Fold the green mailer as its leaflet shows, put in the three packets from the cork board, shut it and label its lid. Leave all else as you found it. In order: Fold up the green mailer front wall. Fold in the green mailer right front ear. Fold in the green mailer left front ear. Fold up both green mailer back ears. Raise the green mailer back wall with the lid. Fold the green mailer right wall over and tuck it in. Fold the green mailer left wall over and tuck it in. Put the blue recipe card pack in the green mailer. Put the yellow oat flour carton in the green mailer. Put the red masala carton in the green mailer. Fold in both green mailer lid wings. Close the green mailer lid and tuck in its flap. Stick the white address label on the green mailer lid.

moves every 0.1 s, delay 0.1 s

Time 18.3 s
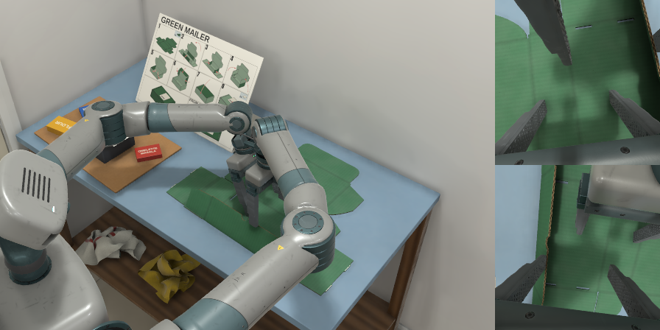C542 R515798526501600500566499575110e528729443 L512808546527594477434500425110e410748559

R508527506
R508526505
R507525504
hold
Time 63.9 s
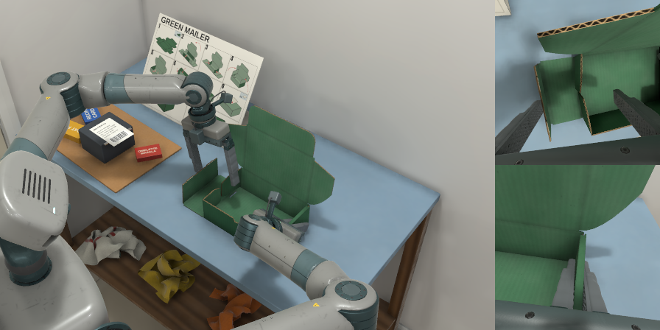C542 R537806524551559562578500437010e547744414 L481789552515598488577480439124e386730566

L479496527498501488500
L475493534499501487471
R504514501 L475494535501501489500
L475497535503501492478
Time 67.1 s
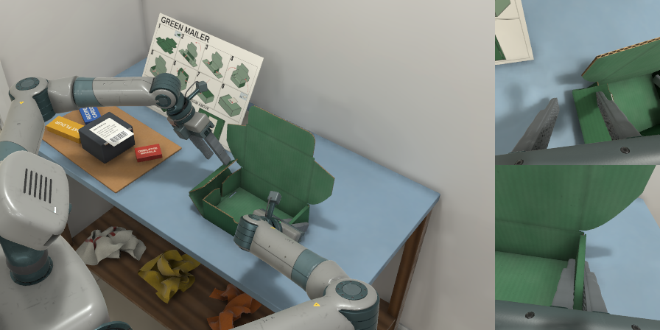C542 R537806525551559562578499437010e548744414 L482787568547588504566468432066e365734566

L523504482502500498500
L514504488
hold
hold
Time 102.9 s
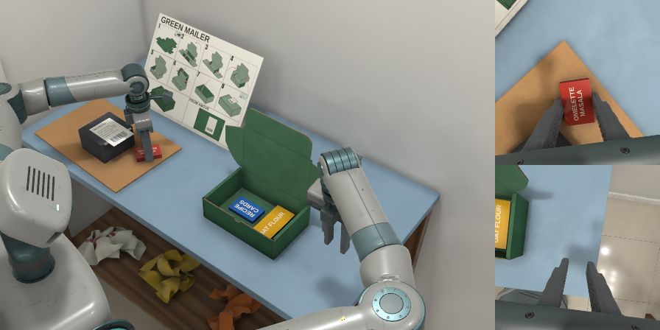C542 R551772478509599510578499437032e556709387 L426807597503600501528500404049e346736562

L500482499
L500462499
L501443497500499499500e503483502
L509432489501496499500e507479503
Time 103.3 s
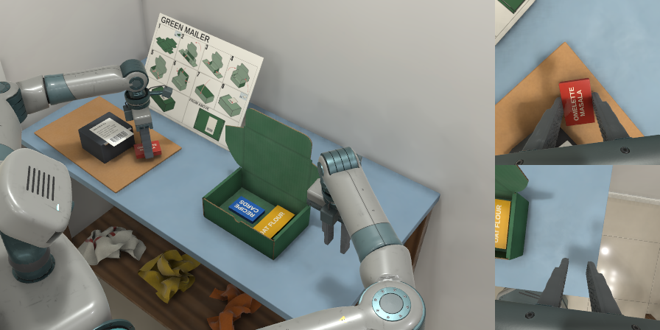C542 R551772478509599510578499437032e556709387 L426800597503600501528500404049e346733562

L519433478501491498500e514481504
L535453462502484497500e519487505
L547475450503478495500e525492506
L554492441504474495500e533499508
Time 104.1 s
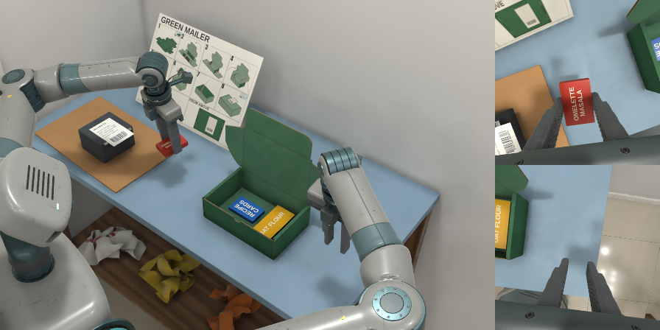C542 R551772478509599510578499437032e556709387 L451780572510599511564502423049e361728565

L564503445499487499500
L567504448497494501500
L568506450496498502500
L568507452495500503500
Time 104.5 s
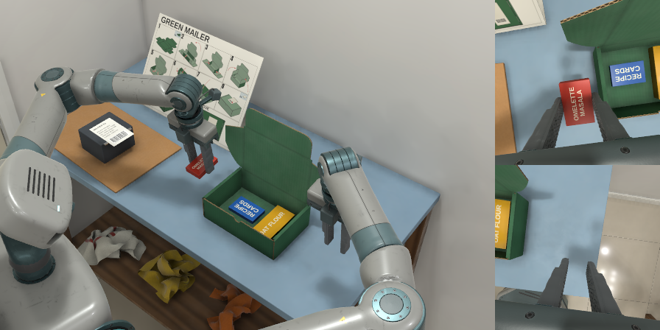C542 R551772478509599510578499437032e556709387 L473781553510599513577501437049e385727566

L569506452495500503500
L569506453495500503500e581502473
L568505454496500503500e578501469
L560505459496500502500e567500468
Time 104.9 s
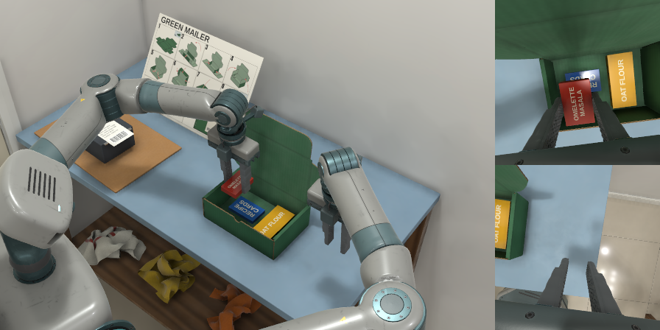C542 R551772478509599510578499437032e556709387 L497784537505600507578500437049e414729560

L548504466497500502500
L530502479
hold
hold
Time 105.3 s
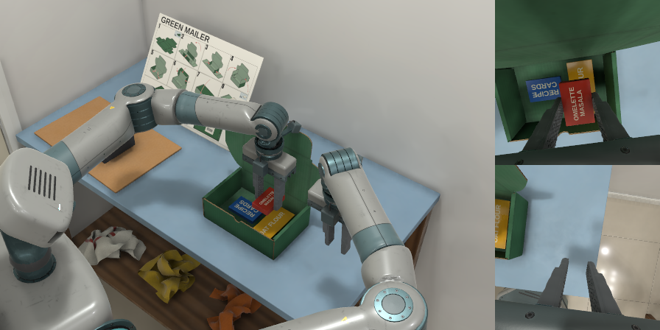C542 R551772478509599510578499437032e556709387 L515785525501600503578501437049e434728550

hold
hold
hold
hold
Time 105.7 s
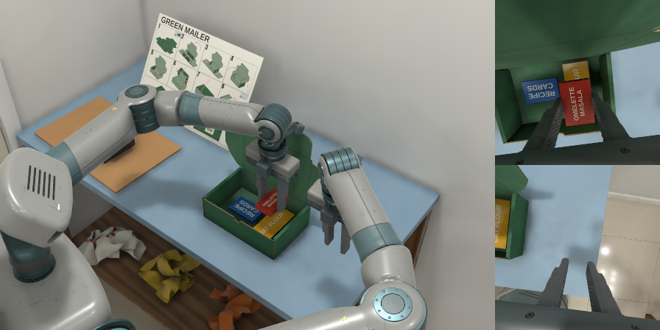C542 R551772478509599510578499437032e556709387 L516785524502600503578500437049e434728549

hold
L498499501
hold
hold
hold
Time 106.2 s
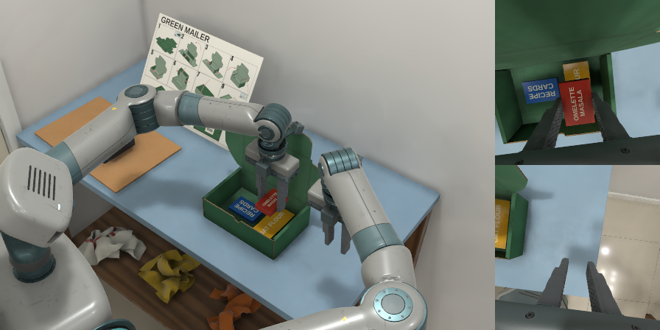C542 R551772478509599510578500437032e556709387 L516786525502600503578500437049e434728549

L499504500
L499509500
L499518500
L499524500
L499532500
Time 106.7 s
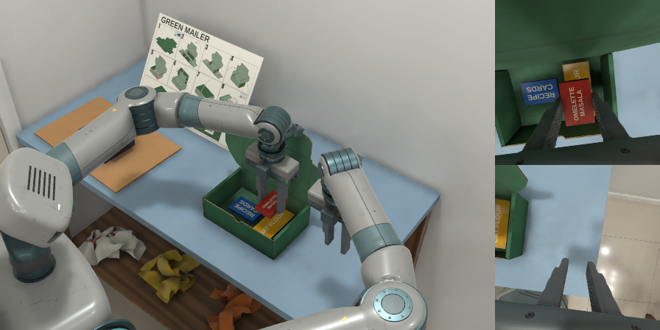C542 R551772478509599510578500437032e556709387 L516788525502600503578500437049e434730550

L499534500
L499531499
L499522500
L499512499
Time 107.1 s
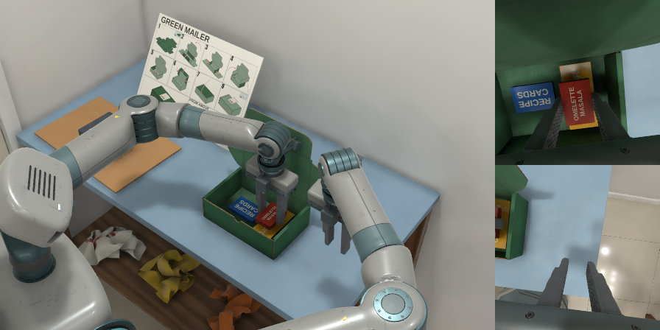C542 R551772478509599510578500437032e556709387 L516801525502600503578500437049e434738549

L499504500500500499509
hold
hold
L499499499
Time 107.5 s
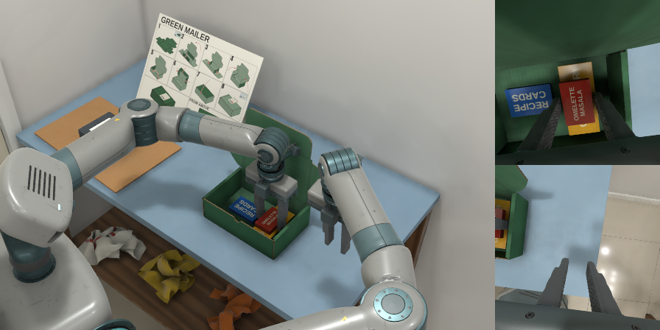C542 R551772478509599510578499437032e556709387 L516803525502600503578500437058e433739550

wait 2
L499486500
L499472499
L496455498
L493444496
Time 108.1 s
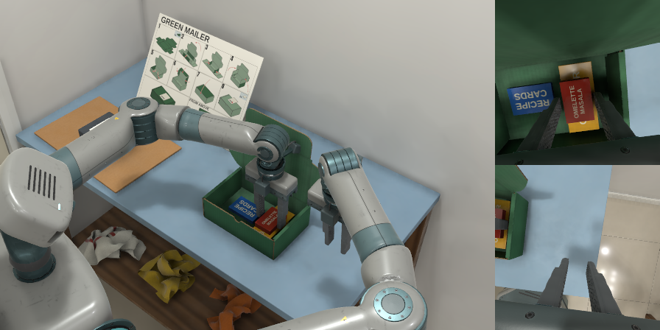C542 R551772478509599510578499437032e556709387 L516799525502600503578500437058e433737550

L490437496
L490436497
L491443498e498461499
L493453499e497461498
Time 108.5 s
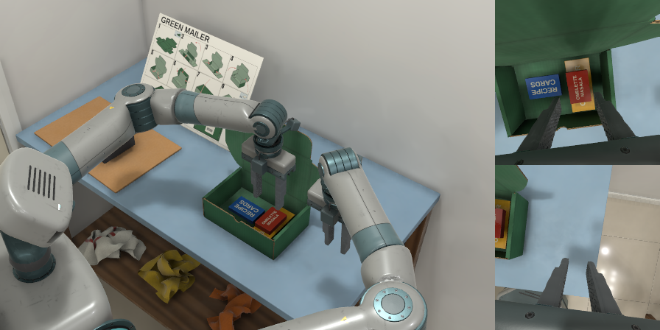C542 R551772478509599510578500437032e556709387 L513780524503600503578500437058e433727550

L495470500
L497484500
hold
hold
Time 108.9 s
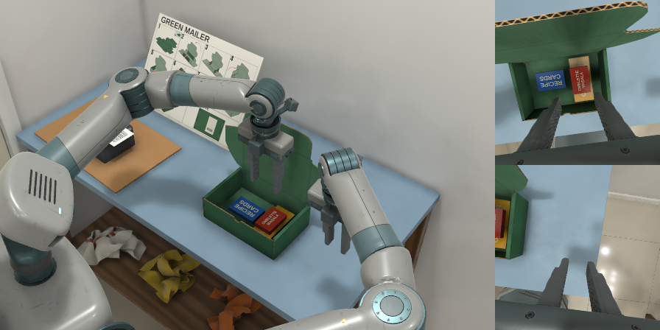C542 R551772478509599510578500437032e556710387 L512767524503600503578500437058e431716550

hold
hold
B498499504
B494496517
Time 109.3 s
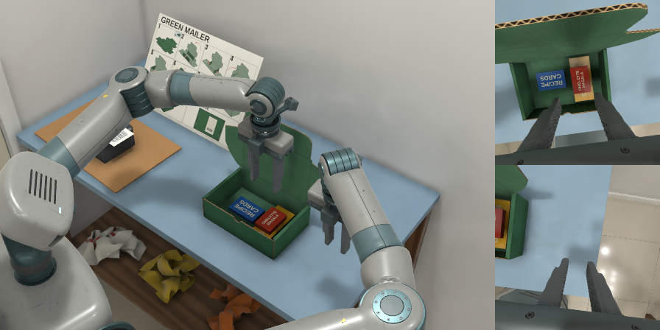C542 R551772478509599510578500437032e556710387 L511767524502600503578500437058e431716550

B488492535
B483488550
B480485559
B478484562
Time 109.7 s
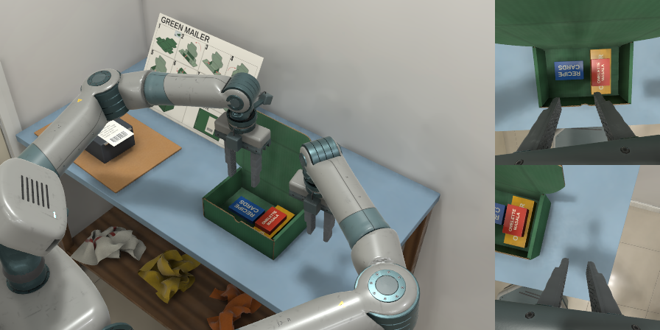C542 R539772489508599511585500447032e555710396 L494767529502600503585500447058e415716547

B479485560
B483487552
B488490539
B493495521
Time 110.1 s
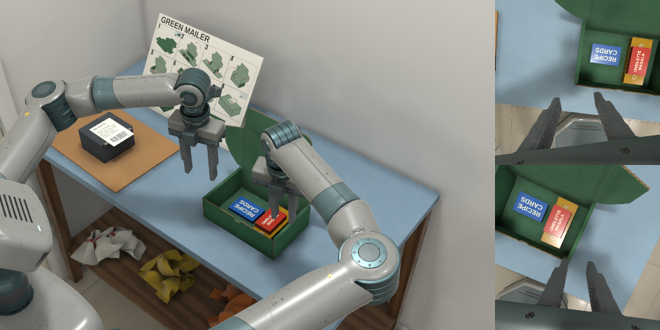C542 R520772500506599512592499462032e551710413 L469767533502600503592500462058e387717537

hold
hold
hold
hold
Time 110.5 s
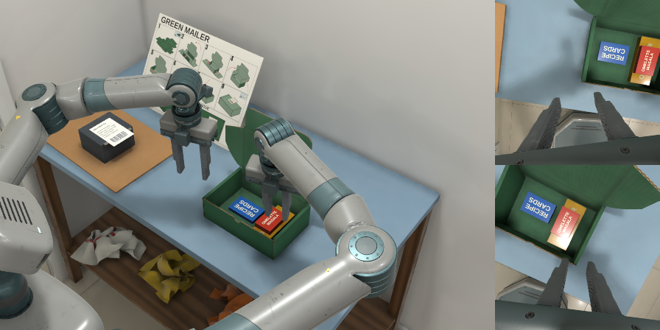C542 R518772502505599512593499464032e550710417 L466768533502600503593500464058e382717534

hold
hold
hold
hold
R509489503498489496500 L503494507502511502500
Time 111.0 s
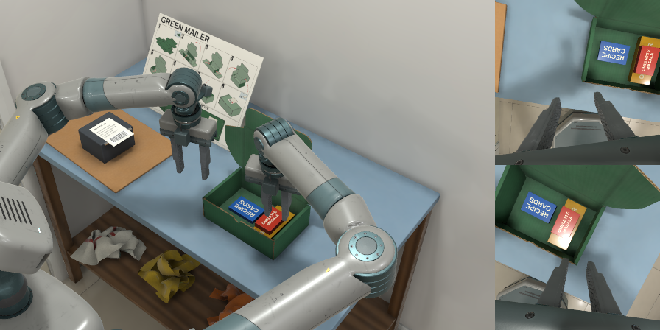C542 R518772502505599513593500464032e550710416 L466767533502600503593500464058e382717534

R519478508497478493500 L507488516504523503500
R530466513495466489500 L511481526506536505500
R537460516494459487500 L513478532507543506500
R540457519493455485500e485478514 L515476534508547507500
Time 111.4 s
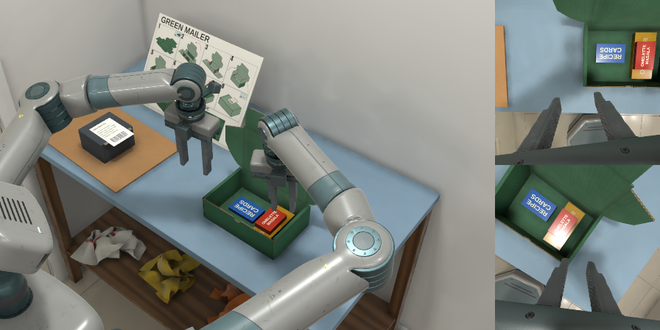C542 R525765505511599511599490491032e548705419 L469763539499600508579505439058e387713532

R540460522493454484500e484479515 L516476535509548507500
R539470529493453484500e482485520 L516476535509549507500
R536482536493454484500e481494524 L517477535510549507500
R531493538494459486500e482501525 L520481535509549507500
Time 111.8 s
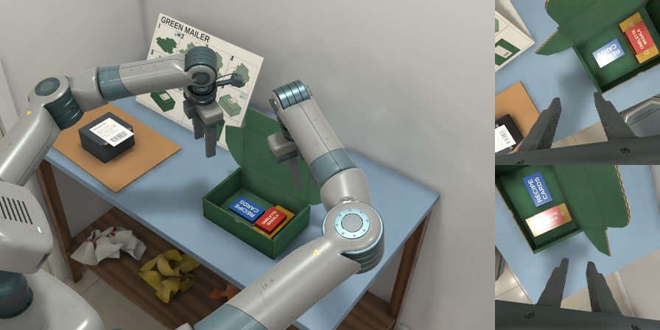C542 R537753512520597511590477538032e544700423 L474757550498599516540516410058e393709529

R524499535496467488513e484504523 L523485534509549507500
R515501523498479492500 L527491533509549506500
L529497530509548506486
R502500503500496498500 L527500526508543505500e520503492
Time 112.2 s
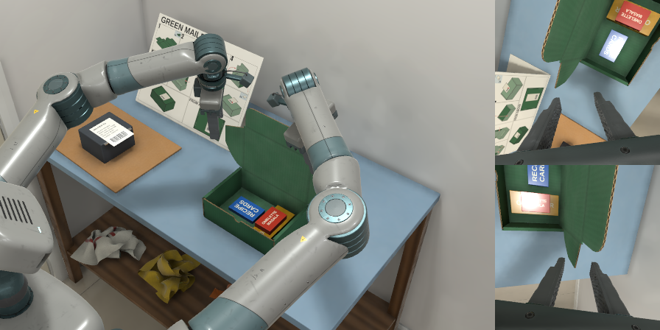C542 R546752524528595515563470572045e538700430 L482751562502597526483526405058e399705526

L523502521507535505500e518501491
L515501513505522503500e512503494
L507500506503511501500e507503497
hold
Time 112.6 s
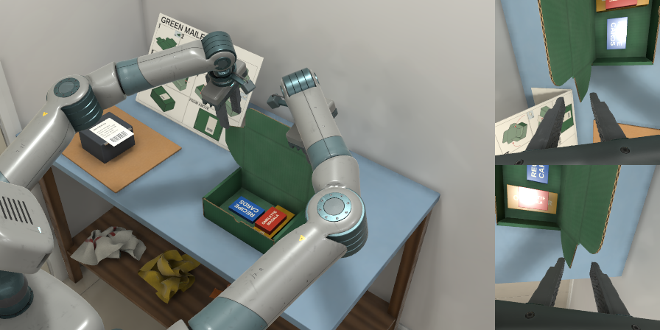C542 R547752525529594516560469574045e538700430 L490752570509595531443530423044e404705523

hold
hold
L499500499
hold
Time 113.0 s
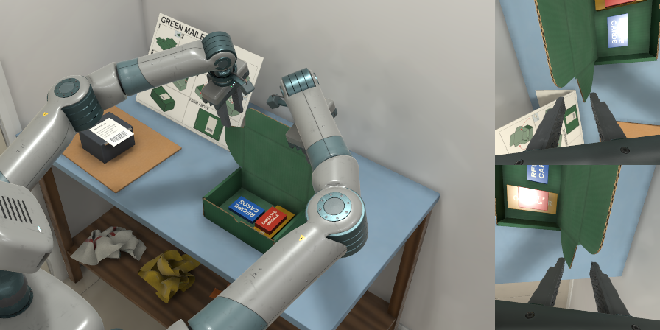C542 R547752525529594516560469574045e538700430 L491752571510594531441531426044e404705523

hold
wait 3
R498498500
R497498500
hold
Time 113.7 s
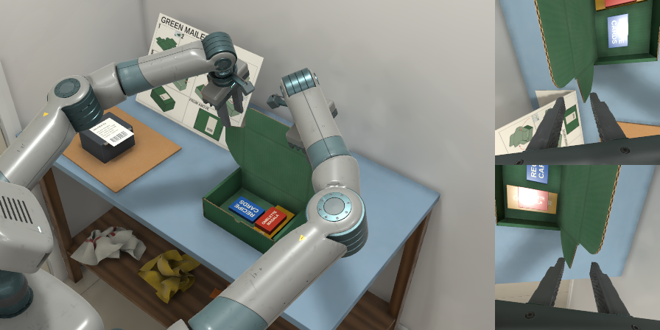C542 R547752525529594516560469574045e538700430 L491752571510594531441531426044e404705523

hold
hold
hold
R499512497 L498512497500498499500
R498525495 L497525496499497499500
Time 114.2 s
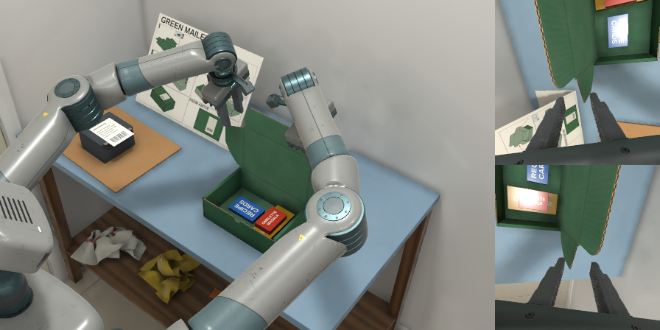C542 R547753525529594516560469574045e538700430 L491753570510594531441531425044e404706524

R497534493499500501500 L495534494498497500500
R495533492497501503491 L494532493497498502492
R490524488496500504500 L490524488496499503500
R487513484496500504461 L487514484496500503464
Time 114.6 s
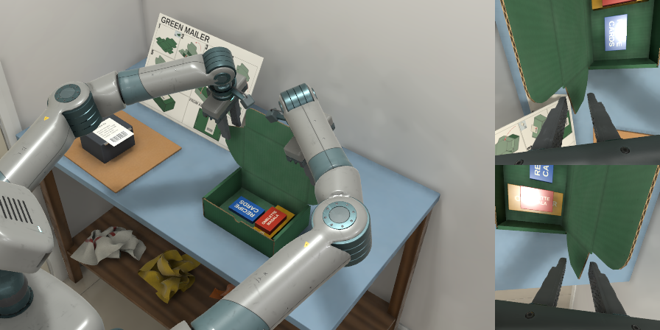C542 R545764523527595513561473574036e541706429 L489764568508595529443528423036e402712526

R489505486497500502500 L488506487497500502500
hold
L497500497499500501500
R499500498500503501500 L498500498499498500500
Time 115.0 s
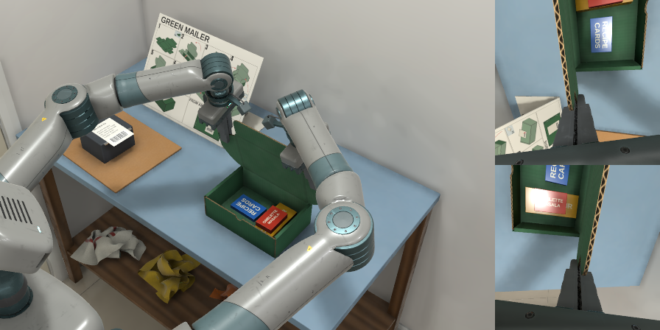C542 R543765519525596511561475575002e542707428 L486765565506596526442525422002e400713527

R495501495501515503500 L496501494497485498500e505501498
R491502492503530506500 L493502489494471496500e505500497
R487503490505540508500e497502505 L493503486493461494500
R486503491505545509500e497502504 L494503485492457493500
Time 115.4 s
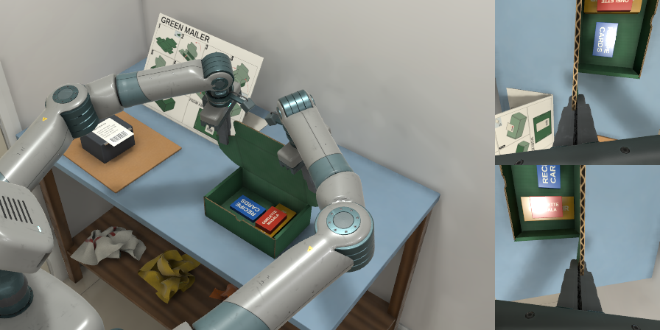C542 R541766518522597509577477560002e542707428 L485766563504597523460523411002e401713527

R484503493506546509500e497502506 L497503484492455492500
R484502495506546509500e498504504 L499503484493455492500
R483502498506546509500e497505506 L501503484493455492500
R483502500506546509500e497505506 L503502484493455492500
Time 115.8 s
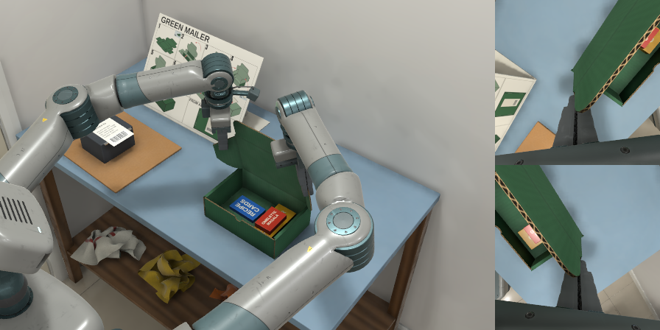C542 R536767516516598506598483510002e542707428 L485767558503599517513516402002e401713527

R484501502506547509500 L505502485493455492500
R484501504506547509500 L507501486493455492500
R485500506506546509500 L508501487493455492500
R486501506507544508500 L508501488494458491500
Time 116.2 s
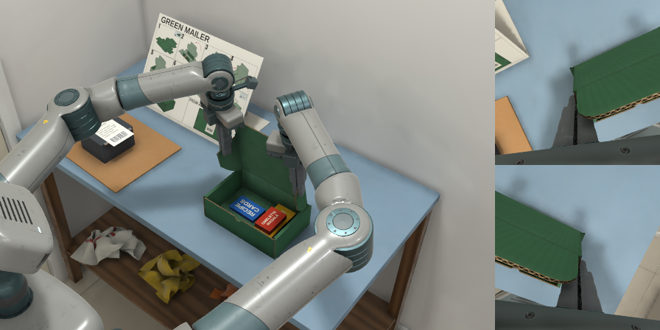C542 R531768517510599507589495455002e542708429 L486768554505599511562505422002e401715527

R487504501511531502500e507502491 L503505488500470489500
R488508494514516495500 L496509487508484487500
R488514488518505488500 L490514486515494485500
R487517484520501484500 L487518484520499483500
